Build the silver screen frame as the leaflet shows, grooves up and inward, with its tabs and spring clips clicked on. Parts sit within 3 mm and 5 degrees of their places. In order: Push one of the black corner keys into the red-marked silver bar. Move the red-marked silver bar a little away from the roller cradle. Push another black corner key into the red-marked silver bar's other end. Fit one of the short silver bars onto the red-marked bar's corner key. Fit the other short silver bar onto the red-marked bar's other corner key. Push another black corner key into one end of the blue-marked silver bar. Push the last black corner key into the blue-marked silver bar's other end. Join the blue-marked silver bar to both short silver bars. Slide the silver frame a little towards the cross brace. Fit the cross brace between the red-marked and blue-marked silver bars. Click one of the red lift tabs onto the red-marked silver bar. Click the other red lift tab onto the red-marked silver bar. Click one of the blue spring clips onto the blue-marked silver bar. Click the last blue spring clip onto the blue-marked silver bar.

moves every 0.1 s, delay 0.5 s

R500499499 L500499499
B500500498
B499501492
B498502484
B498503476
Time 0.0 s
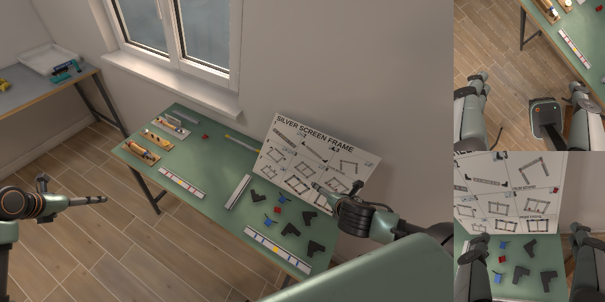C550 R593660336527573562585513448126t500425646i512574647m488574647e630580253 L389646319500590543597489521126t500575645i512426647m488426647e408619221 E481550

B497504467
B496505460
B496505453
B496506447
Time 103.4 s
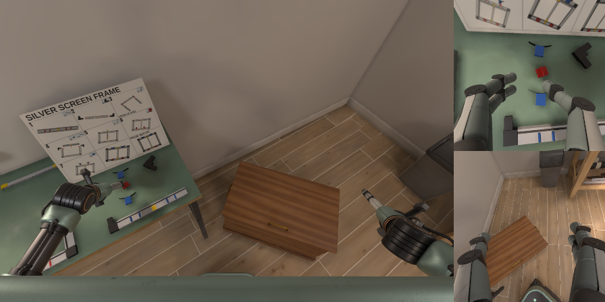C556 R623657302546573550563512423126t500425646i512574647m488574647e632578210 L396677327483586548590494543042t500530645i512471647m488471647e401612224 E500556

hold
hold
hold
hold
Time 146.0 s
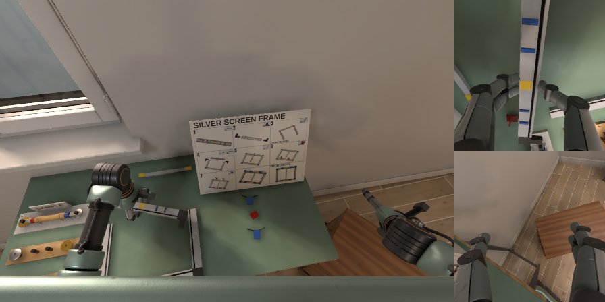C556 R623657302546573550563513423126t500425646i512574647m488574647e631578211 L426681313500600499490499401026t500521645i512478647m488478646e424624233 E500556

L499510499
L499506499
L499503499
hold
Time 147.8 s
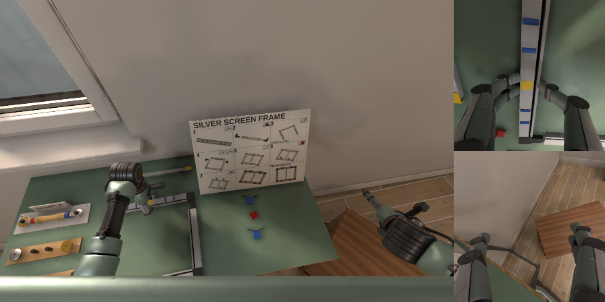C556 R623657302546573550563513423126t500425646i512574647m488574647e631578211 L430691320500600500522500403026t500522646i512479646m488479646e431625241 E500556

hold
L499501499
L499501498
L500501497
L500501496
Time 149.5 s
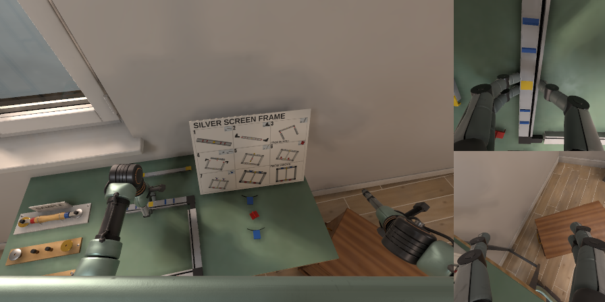C556 R623657302546573550563513423126t500425646i512574647m488574647e631578211 L430691318500600499518499402026t500522645i512479647m488479646e431625239 E500556

L500501494500499500500
L500501494499499500500
L499501494499499500500
L499501495500499500500
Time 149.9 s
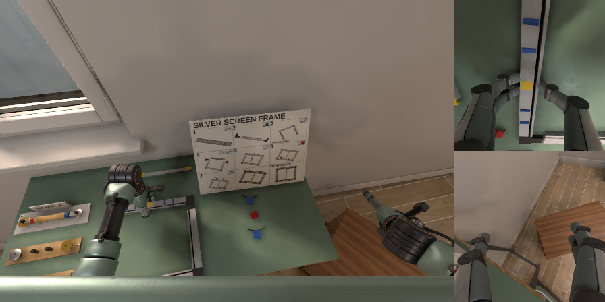C556 R623657302546573550563513423126t500425646i512574647m488574647e631578211 L429692318500600500518500402026t500522645i512479647m488479646e430625239 E500556

L499501495500499500500
hold
hold
L500501498
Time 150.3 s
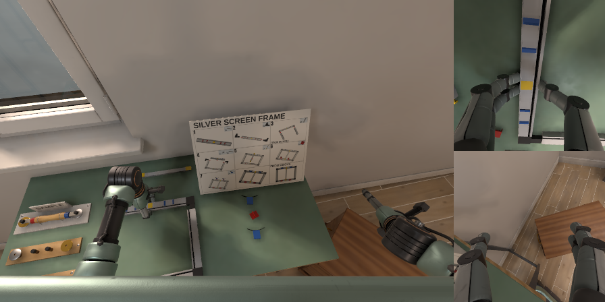C556 R623658302546573550563513423126t500425646i512574647m488574647e631578211 L429692317500600500520500402026t500522645i512479647m488479646e430625238 E500556

hold
hold
L499500500
L499499501
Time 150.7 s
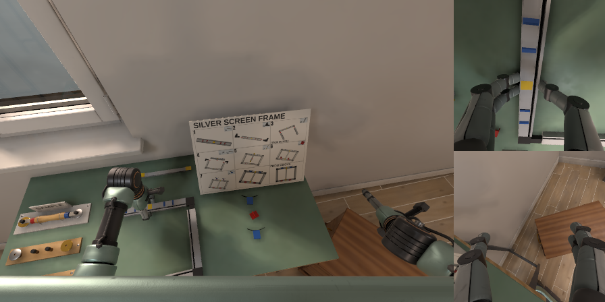C556 R623658302546573550563513423126t500425646i512574647m488574647e631578211 L429692316500600500521500402026t500522645i512479647m488479646e430625237 E500556

L499499502
L498498501
L498498500
L497499499
hold
L499501498
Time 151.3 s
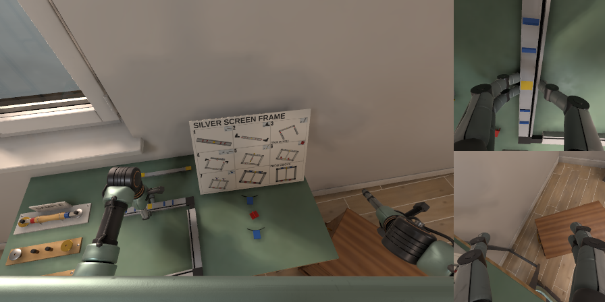C556 R623657302546573550563513423126t500425646i512574647m488574647e631578211 L429692317500600500521500402026t500522645i512479647m488479646e430625238 E500556

L499501497
L500501496500499500500
L500501495
L500501494500499500500
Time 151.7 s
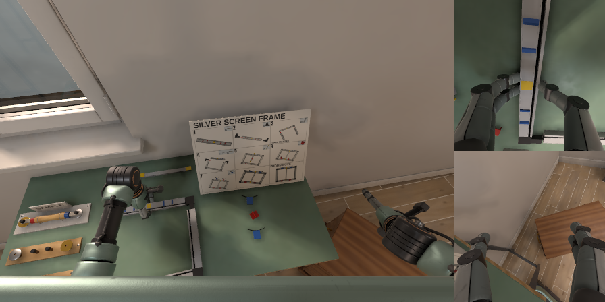C556 R623657302546573550563513423126t500425646i512574647m488574647e631578211 L428691317500600500521500402026t500522645i512479647m488479646e429625238 E500556

L500501494
L500501495499499500500
L500501496
L499501497500499500500
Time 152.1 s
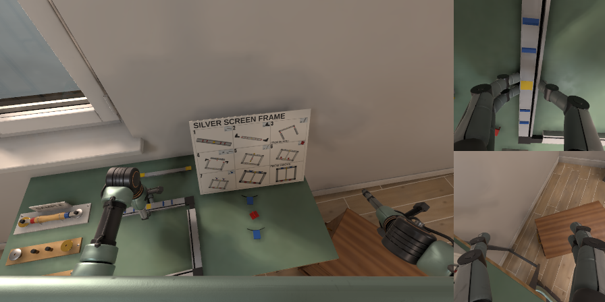C556 R623658302546573550563513423126t500425646i512574647m488574647e631578211 L428692316500600500522500402026t500522645i512479647m488479646e429625237 E500556

L499501497
hold
hold
hold
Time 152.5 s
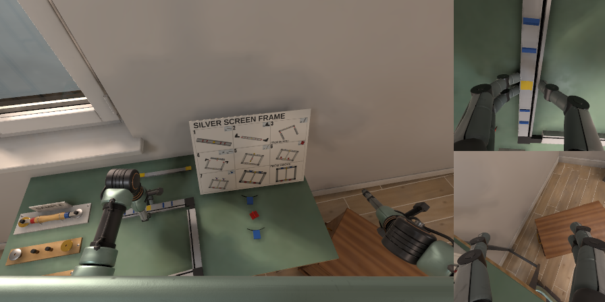C556 R623658302546573550563513423126t500425646i512574647m488574647e631578211 L428692315500600500523500403026t500522645i512479647m488479646e429625236 E500556

hold
L499500500
L498499502
L498499502500499500500
L498498502
hold
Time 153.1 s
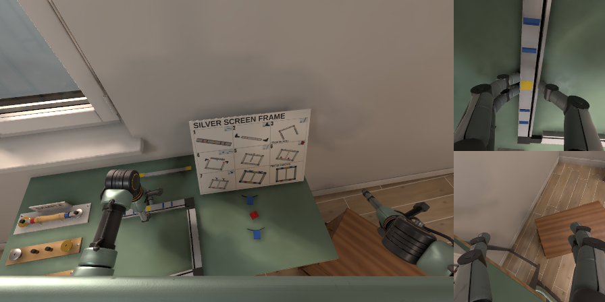C556 R623658302546573550563513423126t500425646i512574647m488574647e631578211 L428692314500600500523500403026t500522645i512479647m488479646e429625235 E500556

L499499500
L500501499
L500501498
L500501496500499500500
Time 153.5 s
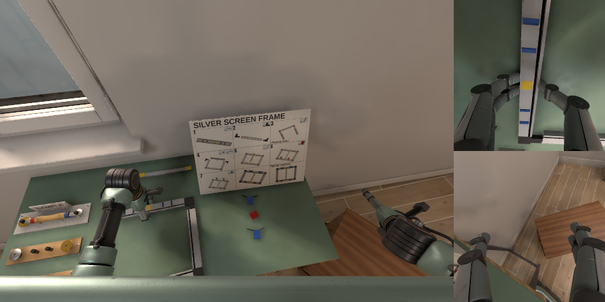C556 R623657302546573550563513423126t500425646i512574647m488574647e631578211 L428691315500600500524500403026t500522645i512479647m488479646e429625236 E500556

L500501495
L500501494500499500500
L500501494499498500500
L499501494
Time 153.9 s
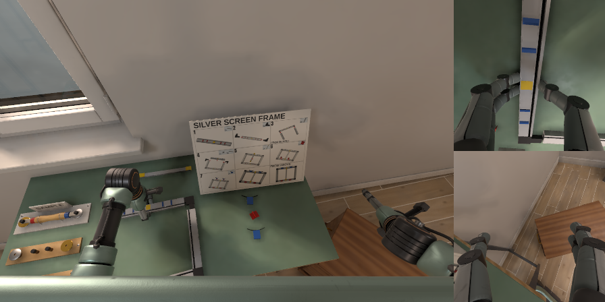C556 R623657302546573550563513423126t500425646i512574647m488574647e631578211 L428692316500600500524500403026t500522645i512479647m488479646e429625236 E500556

L499501495
hold
hold
hold
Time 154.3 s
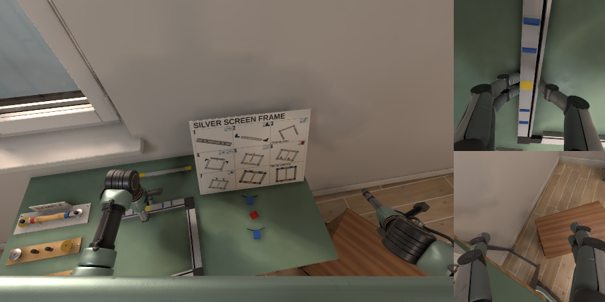C556 R623658302546573550563513423126t500425646i512574647m488574647e631578211 L428692314500600500526500403026t500522645i512479647m488479646e429625235 E500556

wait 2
L499500499
L499499501500499500500
L498499502
L498498502
L498498500
L498499499
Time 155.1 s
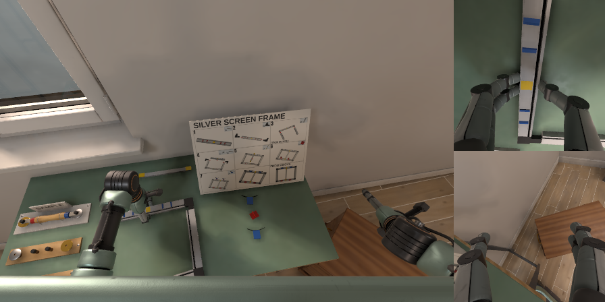C556 R623658302546573550563513423126t500425646i512574647m488574647e631578211 L428692313500600500527500404026t500522645i512479647m488479646e429625234 E500556

L498500498
L499501498
L499501497500499500500
L500501496
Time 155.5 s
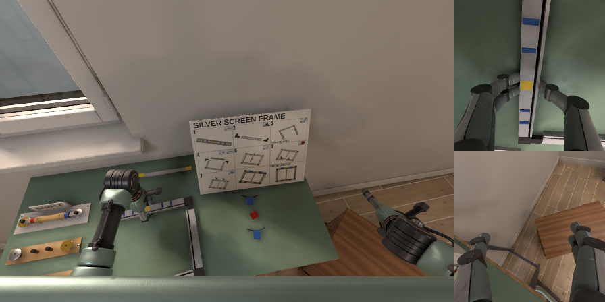C556 R623657302546573550563513423126t500425646i512574647m488574647e631578211 L428691314500600500527500404026t500522645i512479647m488479646e428625235 E500556

L500501495500499500500
L500501494
L500501494499499500500
L500501495
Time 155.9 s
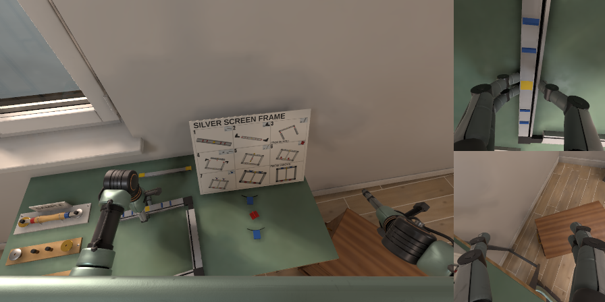C556 R623657302546573550563513423126t500425646i512574647m488574647e631578211 L427692314500600500528500404026t500522645i512479647m488479646e428625235 E500556

L500501496500499500500
hold
hold
hold
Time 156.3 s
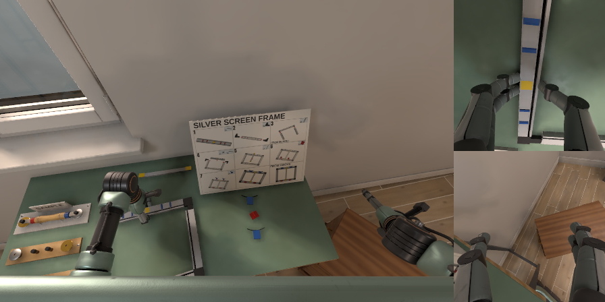C556 R623658302546573550563513423126t500425646i512574647m488574647e631578211 L428692312500600500529500404026t500522645i512479647m488479646e428625233 E500556

hold
L499500499
L498499501
L497499502
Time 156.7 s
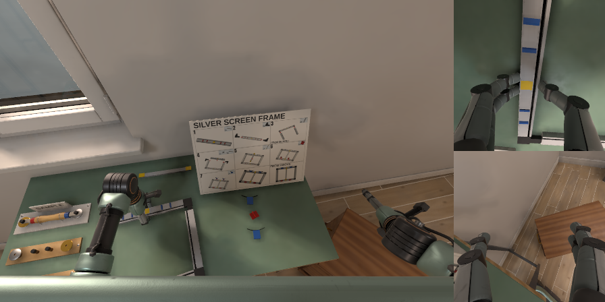C556 R623658302546573550563513423126t500425646i512574647m488574647e631578211 L428692312500600500530500404026t500522645i512479647m488479646e428625233 E500556

L497498501
L498498500
L498499499
L498500499500499500500
L498500498
L499500498
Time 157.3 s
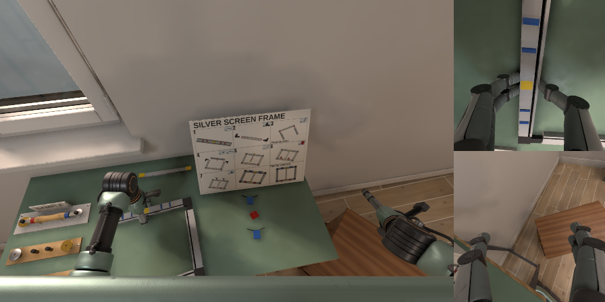C556 R623657302546573550563513423126t500425646i512574647m488574647e631578211 L427691312500600500530500405026t500522645i512479647m488479646e427625233 E500556

L500501498
L500501496500499500500
L501501494
L500501494500499500500
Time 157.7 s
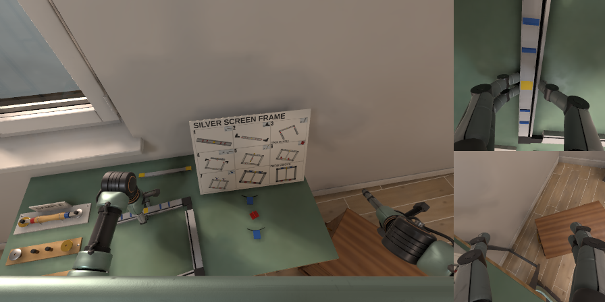C556 R623657302546573550563513423126t500425646i512574647m488574647e631578211 L426692312500600500531500405026t500522645i512479647m488479646e427624233 E500556

L500501494500498500500
L500501495
hold
hold
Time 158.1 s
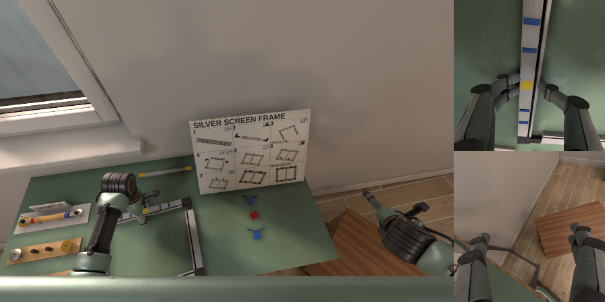C556 R623658302546573550563513423126t500425646i512574647m488574647e631578211 L426692312499600500531500405026t500522645i512479647m488479646e427624233 E500556

hold
hold
hold
hold
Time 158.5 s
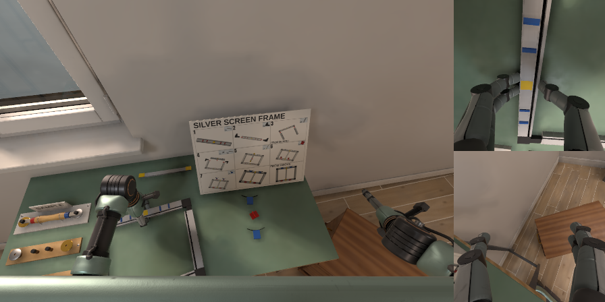C556 R623657302546573550563513423126t500425646i512574647m488574647e631578211 L427692310499600500533501406026t500522645i512479647m488479646e427624231 E500556

L499500499
L499499500
L498499501t500486495i500510497m500511497
L498498501
L497498500
L497499499
hold
L499501498
L499501498500499500500
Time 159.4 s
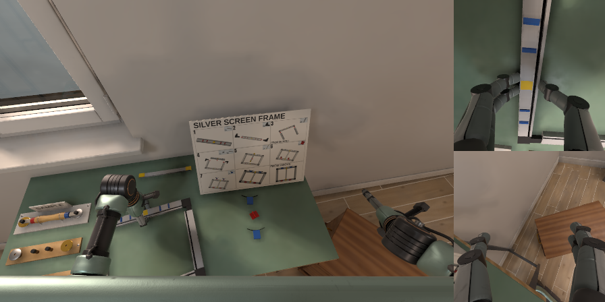C556 R623657302546573550563513423126t500425646i512574647m488574647e631578211 L426692310499600500533500406026t500522645i512479647m488479646e426624231 E500556

L500501497
L500501495
L500501494499499500500
L500501494499498500500
